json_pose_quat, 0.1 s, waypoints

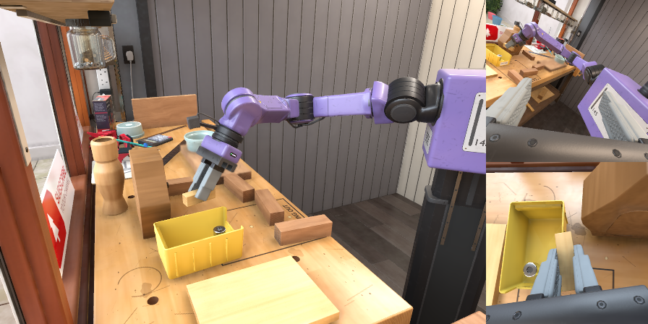R 496 -656 1018, 48 -30 -82, -52 -85 0, 21. L 399 92 1256, -34 -94 -7, -91 31 27, 94. Camera 1060 -315 1346, -86 -36 -37, -38 92 -1
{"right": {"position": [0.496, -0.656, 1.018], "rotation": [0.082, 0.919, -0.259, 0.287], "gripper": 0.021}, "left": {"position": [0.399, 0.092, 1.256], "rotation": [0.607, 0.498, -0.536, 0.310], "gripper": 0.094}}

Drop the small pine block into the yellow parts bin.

{"right": {"position": [0.532, -0.646, 1.024], "rotation": [0.085, 0.913, -0.276, 0.286], "gripper": 0.011}, "left": {"position": [0.399, 0.093, 1.256]}}
